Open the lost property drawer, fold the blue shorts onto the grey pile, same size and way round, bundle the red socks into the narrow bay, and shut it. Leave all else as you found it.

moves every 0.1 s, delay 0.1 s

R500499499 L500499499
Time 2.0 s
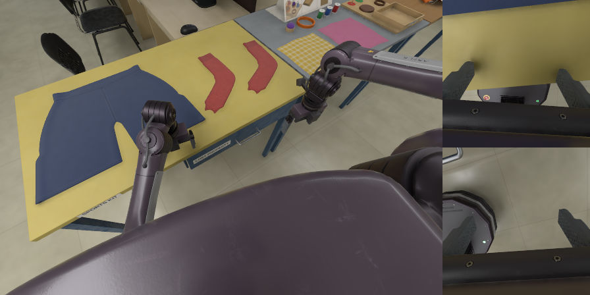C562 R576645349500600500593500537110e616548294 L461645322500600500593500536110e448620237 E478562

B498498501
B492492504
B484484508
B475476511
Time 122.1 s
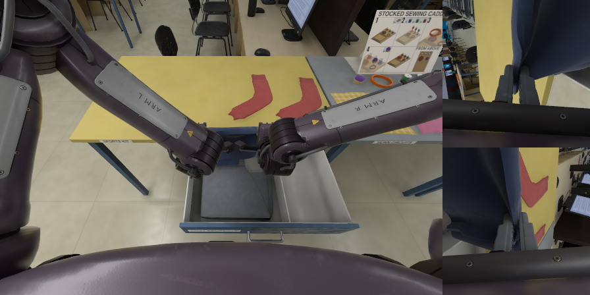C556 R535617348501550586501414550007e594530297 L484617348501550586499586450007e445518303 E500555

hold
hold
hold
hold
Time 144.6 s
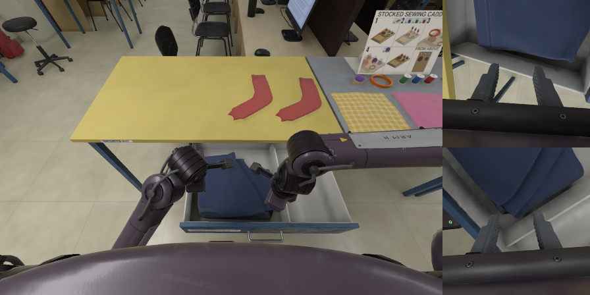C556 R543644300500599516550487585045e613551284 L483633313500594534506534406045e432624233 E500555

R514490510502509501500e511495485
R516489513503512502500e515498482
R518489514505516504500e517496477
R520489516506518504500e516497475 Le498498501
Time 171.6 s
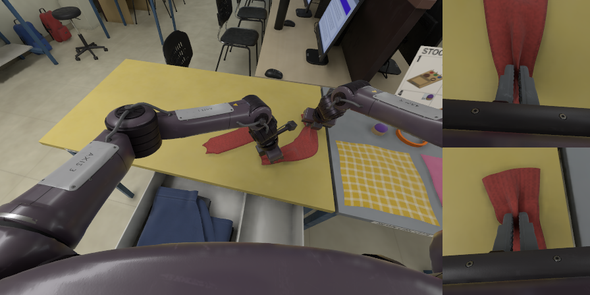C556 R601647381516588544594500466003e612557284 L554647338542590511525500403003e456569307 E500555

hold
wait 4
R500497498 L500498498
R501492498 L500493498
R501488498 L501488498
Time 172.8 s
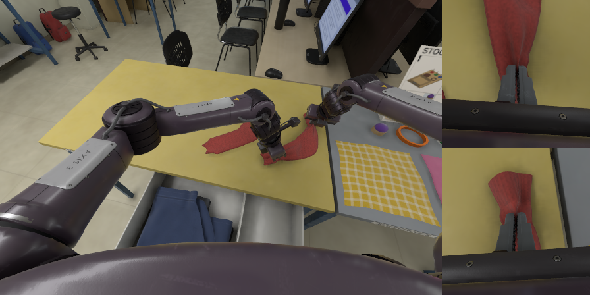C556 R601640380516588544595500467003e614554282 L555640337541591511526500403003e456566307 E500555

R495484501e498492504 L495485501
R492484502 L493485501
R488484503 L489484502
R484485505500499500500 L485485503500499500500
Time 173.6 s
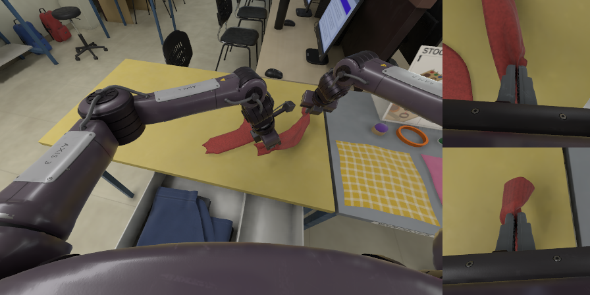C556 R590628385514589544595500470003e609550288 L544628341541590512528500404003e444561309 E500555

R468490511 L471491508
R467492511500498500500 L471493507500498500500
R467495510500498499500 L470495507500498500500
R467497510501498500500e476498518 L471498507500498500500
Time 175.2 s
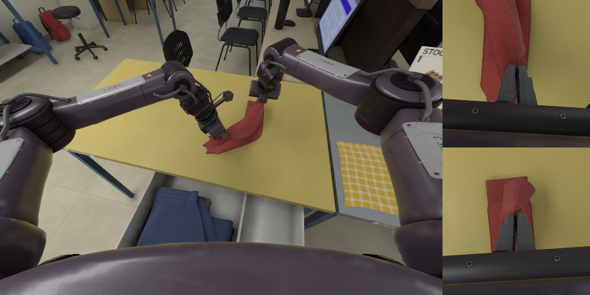C556 R545629400509589546598500480003e577552306 L505629351540590516538500407003e414561302 E500555

hold
hold
R500499498
hold
hold
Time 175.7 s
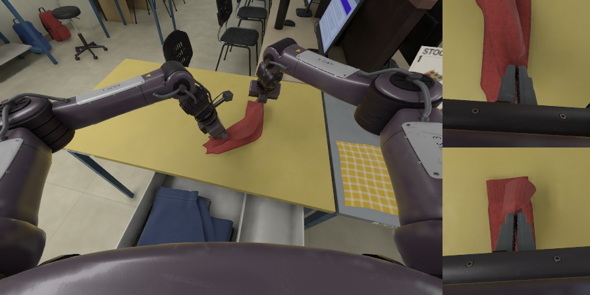C556 R545629400509589546598500480003e577552306 L504629351539590516538500408003e413561302 E500555

L500499499
hold
R501499498 L501500498
R503500496 L503500496
R505501494 L505501494
R507502493 L507502494
R507503493 L506503494
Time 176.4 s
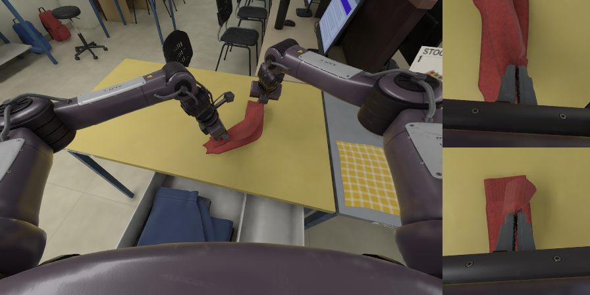C556 R546629399509588546598500480003e580552305 L506630350540590516538500407003e415562302 E500555

R505504494 L505504494
R503504495 L503505496
R501506497 L501506498
R498508500 L498508500
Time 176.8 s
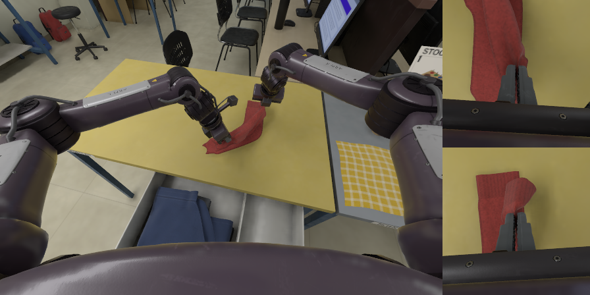C556 R548632397509589546598500480003e582553304 L508632348539590516538500407003e415563302 E500555

R495509503 L495510503
R493510504 L492511505
R492511505 L491511506
R490511506 L490511506
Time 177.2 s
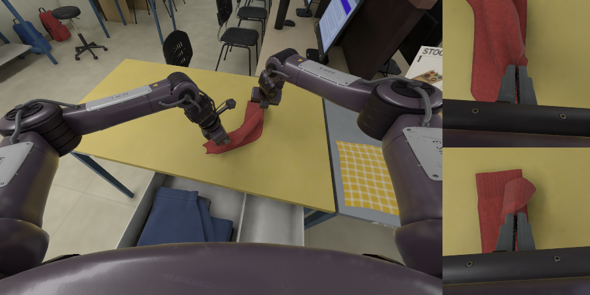C556 R546636399509589545598500480003e577556306 L506637350539591516538500408003e415565302 E500555

R491511505 L491511506
R492510504 L492510505
R493509504 L493509504
R494507503 L494509503
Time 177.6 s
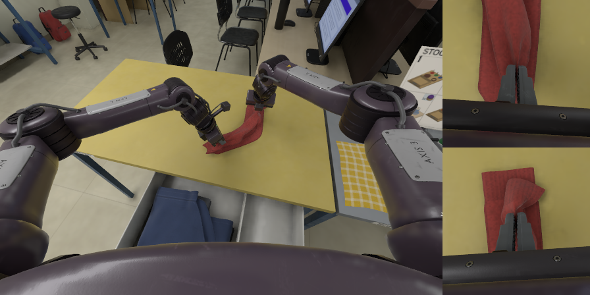C556 R542642402509589545598500480003e570559307 L502642353540590516538500407003e414567301 E500555

R495507502 L494508503
R496507501 L495506502
R497506501 L496506502
R498504500 L498505501
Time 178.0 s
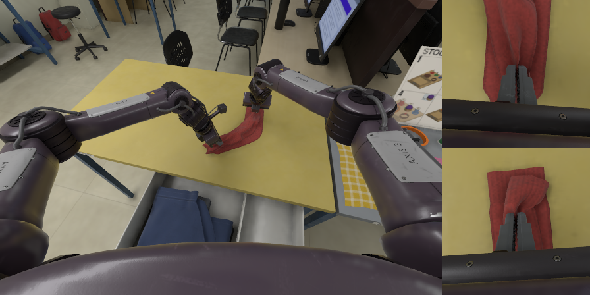C556 R540645404509589546598500480003e566562307 L500645355540590516538500407003e413568300 E500555

L499502500
hold
R501500498
hold
R501500498500500500510 L500500499500500500510
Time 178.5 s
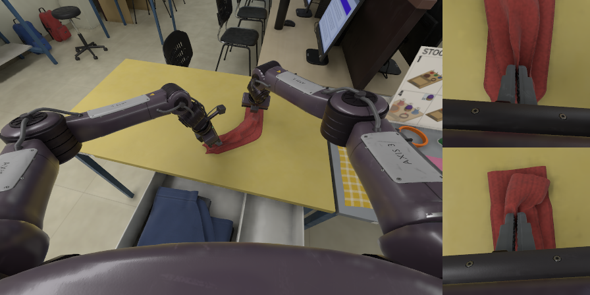C556 R540646404509588546598500480003e565562308 L500646355540590516538500407003e413569300 E500555

hold
hold
hold
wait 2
R500499498500500500511 L500499499500500500511
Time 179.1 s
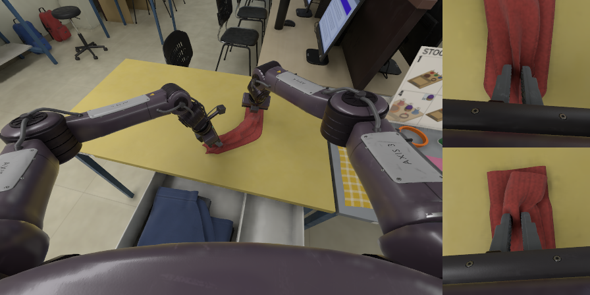C556 R540646404509588546598500480013e565562308 L500646355540590516538500407013e413569300 E500555

hold
hold
hold
R500499498500500500511 L501500499500500500512
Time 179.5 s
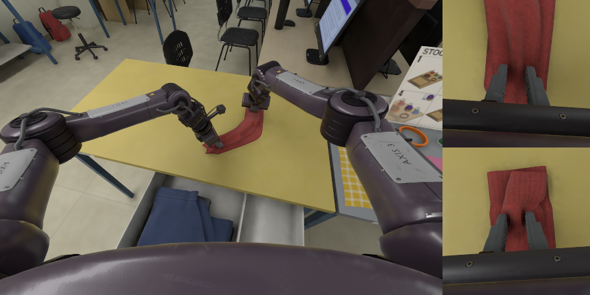C556 R540646404509589546598500480024e565562308 L500646355540590516538499407024e413568300 E500555

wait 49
R501499498500500500511 L500500499500500500511
hold
hold
hold
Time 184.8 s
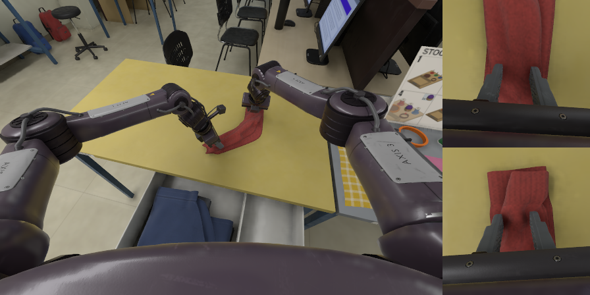C556 R540646404509589545598500480042e565562308 L500646355540590516538499407035e414569300 E500555

hold
hold
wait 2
R500498498 L500498499
R500494498 L500494499
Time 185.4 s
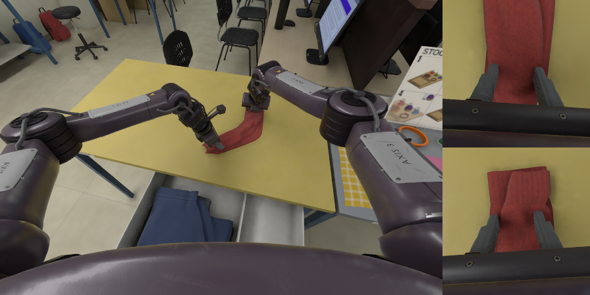C556 R540646404509589545598500480046e564562308 L500646355540590516538499407046e414568300 E500555

R500488498 L500488499
R501480498e500488501 L500480499
R501473497 L500473499
R501470497 L501470499e500485503
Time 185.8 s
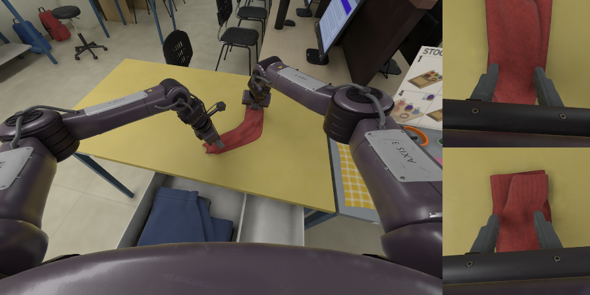C556 R540640404509589546598500480046e567557308 L499640355540590516538499408046e412565300 E500555

R500474498 L501474498
R500484499 L500485499
R500495498
hold
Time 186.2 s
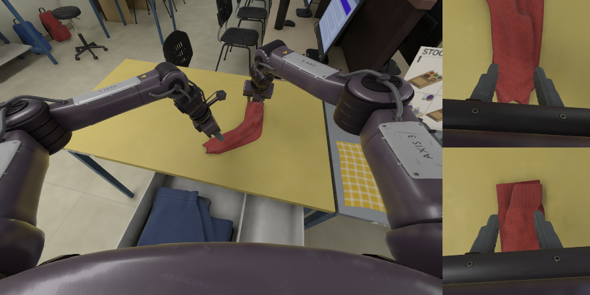C556 R540631404509589545598500480046e568554308 L500631355540590516538499407046e412562301 E500555

hold
hold
L500499498
R501499497 L500499498
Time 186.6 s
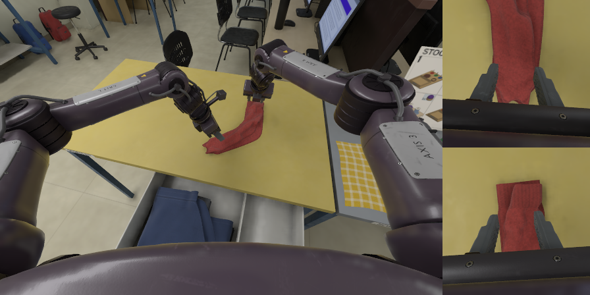C556 R540631404509589545598500480046e568554308 L500632355540590516538499407046e412562301 E500555

L500499498
hold
hold
R499500494500497500500 L496496496500499501500
R498500491500493500503 L491493492500498501500
